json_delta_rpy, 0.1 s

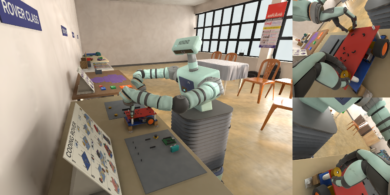R 426 -41 103, 0 1 -100, -55 83 0, 22, tips 13 21 104, 20 56 105, 5 56 105. L 583 57 104, 0 1 -100, 31 95 1, 18, tips 13 -25 104, 20 -55 105, 5 -56 105. Base. Camera 793 930 560, -31 -88 -35, -94 34 -1

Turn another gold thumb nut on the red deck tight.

{"right": {"position": {"x": 0.7, "y": 0.0, "z": 0.3}, "rotation": {"roll": 0.1, "pitch": 0.1, "yaw": 2.6}, "grip": 0.07, "thumb": {"thumb_x": 0.1, "thumb_y": 4.9, "thumb_z": -2.0}, "index": {"index_x": 0.0, "index_y": -2.2, "index_z": -1.0}, "middle": {"middle_x": -0.3, "middle_y": -2.6, "middle_z": -1.2}}, "left": {"position": {"x": -0.3, "y": -0.2, "z": 0.7}, "rotation": {"roll": -0.1, "pitch": 0.1, "yaw": -2.0}, "grip": 0.24, "index": {"index_x": 0.2, "index_y": -1.0, "index_z": 0.0}, "middle": {"middle_x": 0.0, "middle_y": -1.0, "middle_z": 0.0}}}
